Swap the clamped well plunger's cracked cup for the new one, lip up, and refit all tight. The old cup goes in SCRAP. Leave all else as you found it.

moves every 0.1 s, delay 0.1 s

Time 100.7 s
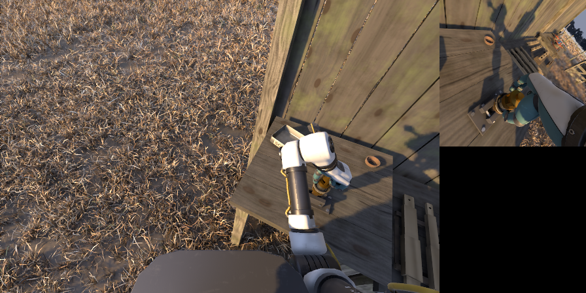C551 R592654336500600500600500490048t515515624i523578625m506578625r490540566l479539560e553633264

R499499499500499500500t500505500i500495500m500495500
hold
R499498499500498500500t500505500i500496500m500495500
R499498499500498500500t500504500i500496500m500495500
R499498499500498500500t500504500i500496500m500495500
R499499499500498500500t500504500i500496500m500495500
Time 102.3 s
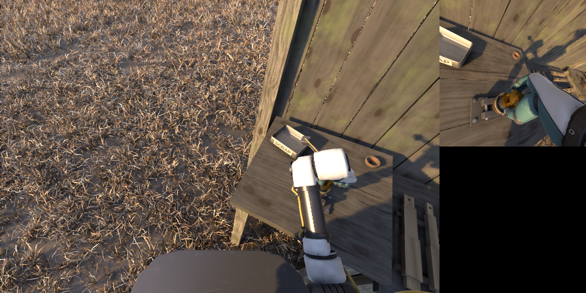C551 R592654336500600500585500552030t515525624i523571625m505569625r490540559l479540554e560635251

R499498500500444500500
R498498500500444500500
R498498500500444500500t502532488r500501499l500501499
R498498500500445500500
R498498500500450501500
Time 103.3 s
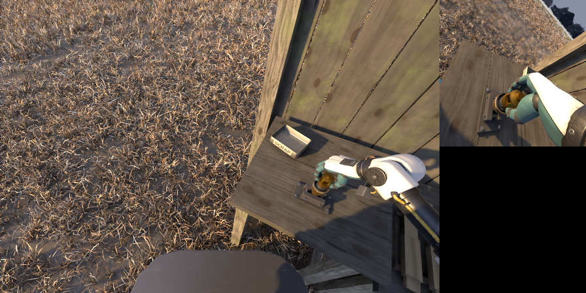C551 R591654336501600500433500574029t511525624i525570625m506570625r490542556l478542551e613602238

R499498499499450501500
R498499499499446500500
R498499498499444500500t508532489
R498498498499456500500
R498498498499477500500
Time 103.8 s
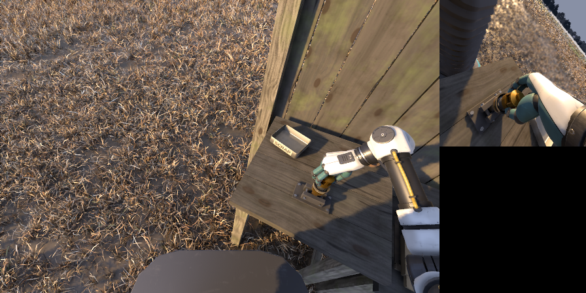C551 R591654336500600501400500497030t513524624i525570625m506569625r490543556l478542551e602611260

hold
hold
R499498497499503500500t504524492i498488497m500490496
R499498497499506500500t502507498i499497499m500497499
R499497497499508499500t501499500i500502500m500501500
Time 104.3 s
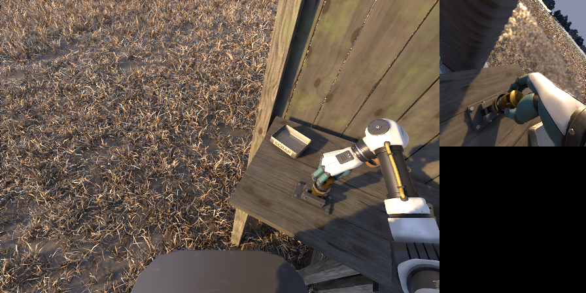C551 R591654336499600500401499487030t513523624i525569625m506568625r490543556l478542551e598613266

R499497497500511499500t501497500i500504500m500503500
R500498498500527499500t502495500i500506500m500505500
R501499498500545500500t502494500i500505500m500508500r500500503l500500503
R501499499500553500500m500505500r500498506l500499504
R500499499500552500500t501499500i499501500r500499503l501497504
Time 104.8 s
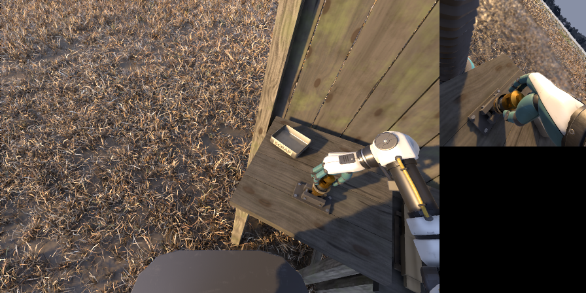C551 R591654335500600500405500531045t515516624i525576625m506576625r490543558l478541553e606609255

R499499500500549500500t500501500r500497504l501498504
R498498501501546500500m501500500r500499505l501499504
R498498501501543500500t500501500
R498498501501544500500r500500502
R498499501501546500500r500500501l500500501
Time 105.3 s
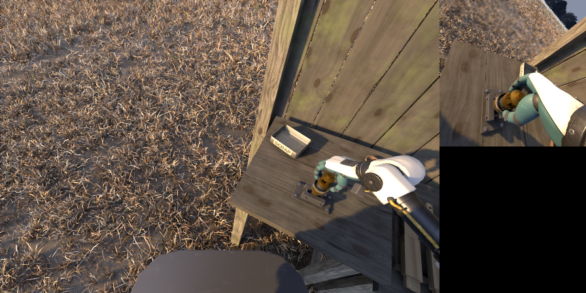C551 R591654335500600499455501589045t515516624i524576625m507577625r490540565l479539559e614602237

R499498501501549500500
R499499501500552499500
R499499501500556499500
R498499501500558499500
R499499500499560499500
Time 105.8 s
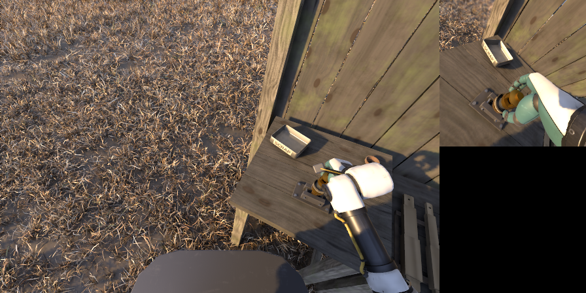C550 R591654336499600501540500591045t515516624i524576625m507577625r490540566l478539560e589625235

R499500500499560500500
R499500501499560500500
R499499501499560499500
R498498501498556499500
R498498500499537499500
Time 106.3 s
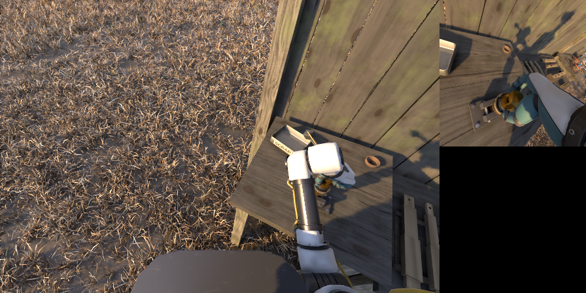C551 R592654336500600501599500514045t515516624i524576625m507577625r490540566l478539560e557635255

R498498500499517500500
hold
hold
hold
R499499499500499500500t500505500i500496500m500495500
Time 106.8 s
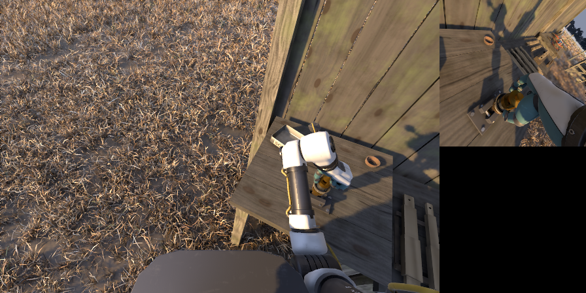C551 R592654336500600500600500490045t515516624i524576625m507577625r490540566l478539560e553633264

R499499499500498500500
Rt500505500i500496500m500495500
R499499499500498500500t500504500i500496500m500495500
R499499499500498500500t500504500m500495500
R499498499500498500500t500499500i500501500m500498500
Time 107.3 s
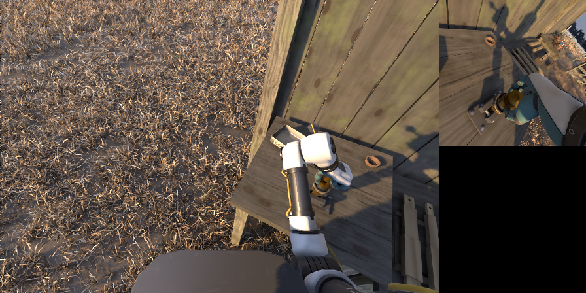C551 R592654335500600500600500493034t515522624i524571625m507570625r490540566l478539560e553634263

R498498500500498500500t500507499i500498500m500498499r500500499l500500499
R498499500500494499500t501516497i499494499m499494498r500500497l501500497
R499499500500475500500t501518495i499492498m499492497
R499499499500455500500t501516496r500500497l501501497
R500498499500442500500t501517496i499490498m500490497r500500497
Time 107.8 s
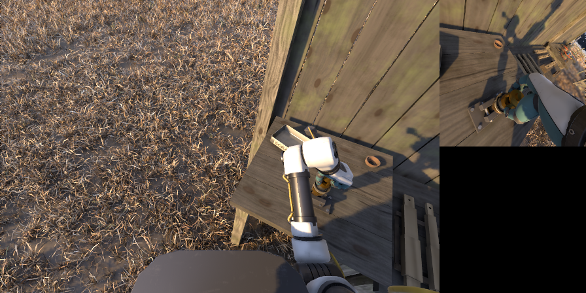C551 R592654335500600500599500515030t515524624i523571625m506569625r490540563l479539557e554634259

R500498499501440500500t501518495l501500498
R499498500501440500500t501520495i499488498m500489497r500500497l500500498
R498498500500441500500l500500498
R498498500500443500500t500520494r500501497l500500498
R497499500500444500500l500501498
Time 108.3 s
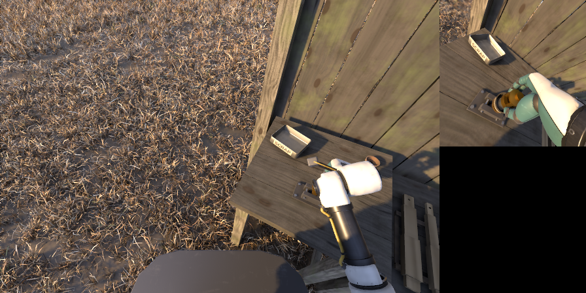C551 R592654336501600500539500592030t516525624i524571625m506569625r490540559l479540554e580630237

R497499499500447501500
R497499499500452501500m500489496r500501498l500501499
R498499499499455501500
R498499499499456501500
R498499499499457501500t504519495r499502499l500501499
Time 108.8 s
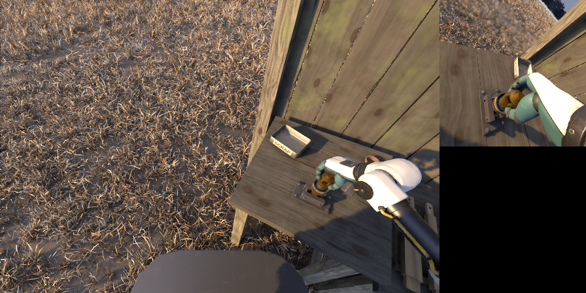C551 R591654336501600501456500590030t513525624i523570625m506569625r490542556l478541552e611604234

R498499498499456501500
R498499498499453500500
R498499498499450500500
R498499497499447500500
R498499497498444500500
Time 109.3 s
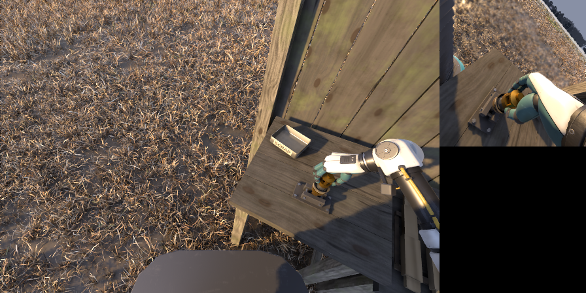C551 R591654336501600502405500532030t514524624i523570625m505568625r490543555l478542551e609606249

R498498497498458500500
R498498497498479500500
Rt503522494i499491498
hold
hold
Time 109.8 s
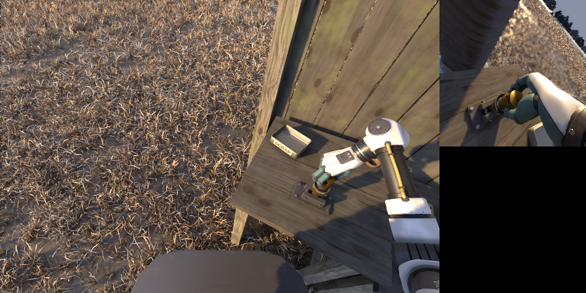C551 R591654335500600501401500485030t514523624i523569625m506567625r490543555l478542551e598612265

R499499497499503500500t502514497i499494499m500494498
R499499497499509500500t501503500i500499500m500499500
R499499497499527500500t500499500i500502500m500502500
R500499497499545500500t501497500i500504500m500504500
R500499497499553500500t502495500i500507500m500508500r500499501l500500501
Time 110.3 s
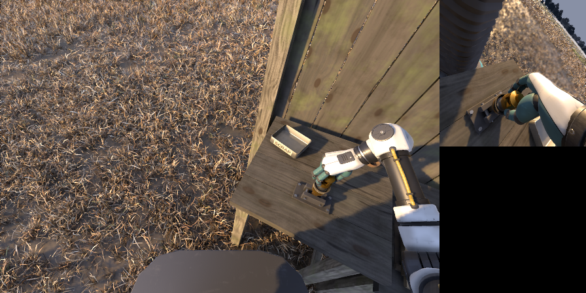C551 R591654335500600501400500508034t513520625i523570625m506569625r490543555l478542551e601611261

R500498498500552500500t502495500m500508500r500498504l500498504
R499499499500550500500t501498500l500499503
R499499500500547500500m501501500r500499506l501499504
R498499501500545501500
R498498501501544501500r500500502l501498503
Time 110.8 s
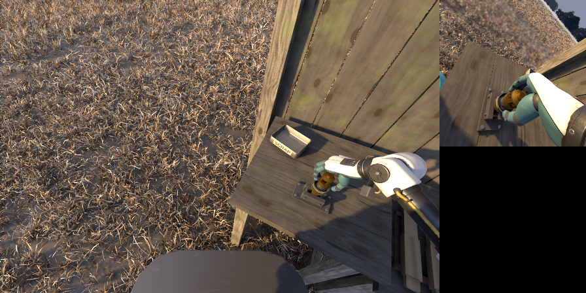C550 R591654335501600499440501580045t515517624i523576625m506577625r490541561l478540555e614601239

R498498501501546500500r500500502l501499503
R499499501500547499500r500500502
R500499501500550499500r500500502
R500499501500554500500r500500502l500500501
R499499501500557500500
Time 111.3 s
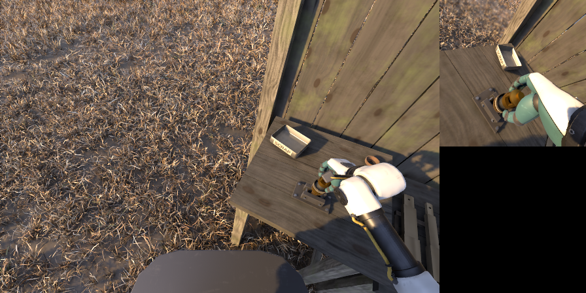C550 R591654336500600501516499599045t515517624i523576625m507577625r490541565l479539559e599617232

R499500500499560500500r500499501
R498500500498561499500
R498500500498561499500
R498500501499562500500
R499500500499560500500
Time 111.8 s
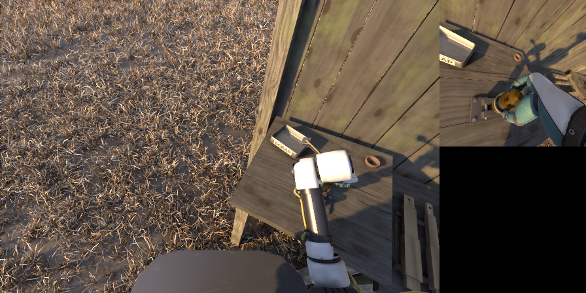C551 R592654335500600501593500538045t515517624i523576625m507577625r490540566l478539559e561635249

R498499500499543500500
R498498500498520499500
hold
R498498499499500500500
hold
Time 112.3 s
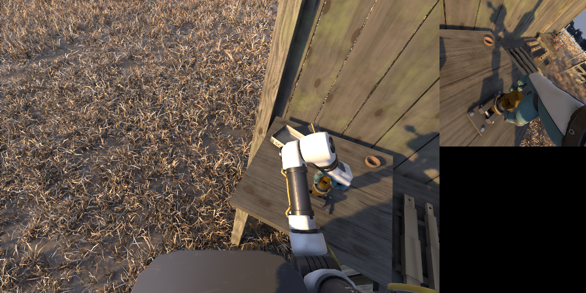C551 R592654335501600500600499490045t515517624i523576625m507577625r490540566l478539559e553633263

hold
R499499500t500504500i500496500m500496500
R499499500500499500500t500505500i500495500m500495500
R499499500500498500500t500505500i500495500m500495500
R499499500500497500500t500505500i500495500m500495500
Rt500504500i500495500m500495500
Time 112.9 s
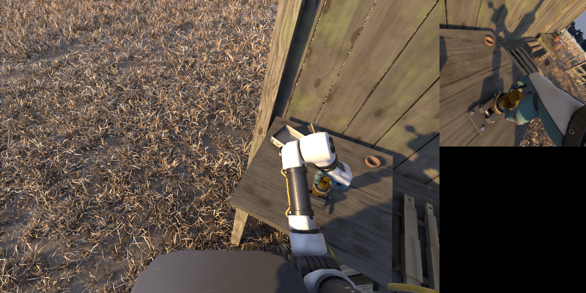C551 R591654335500600500600500492036t515521625i523572626m506572625r490540566l478539559e553633263

R499498500500498500500t500501500i500499500m500499500
R499498500500498500500t501509498i500496499m500497499r500500499
R499499500500494500500t501517496i499492498m500493497r500500497l501500497
R499499500500476500500t502522494i499489497m499490496
R499498500500455500500r500500497
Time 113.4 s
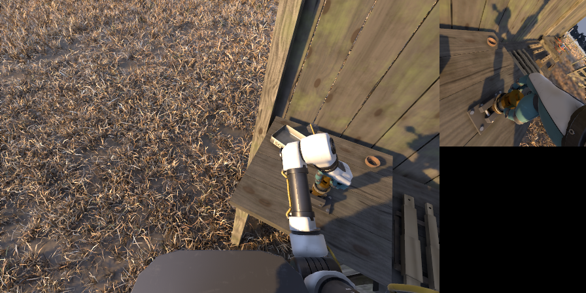C551 R592654336500600500600500497032t515523624i524570626m506569625r490540565l479539558e553634262

R500498499500443500500t502522494i499488497m500490497r500500497l501501498
R500498499501440500500l501501498
R499498500501440500500r500500497l500500498
R498498500500441500500l500500498
R498498500500442500500r500501497l500500498
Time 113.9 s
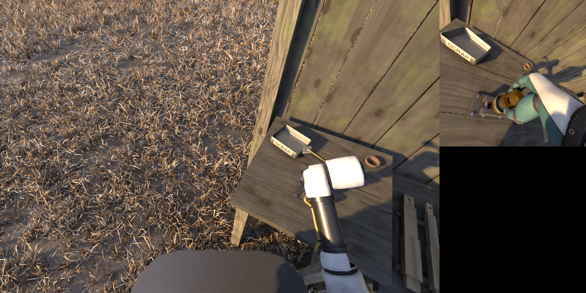C551 R592654336500600500565500576030t516524624i524570625m506569625r490540561l479540555e572633242

R498498500500444500500
R497498500500448501500t501521494r500501498l500501498
R497498500500452501500
R498498499500455501500
R498499499499456501500t503521494m500489496r500501499l500501499
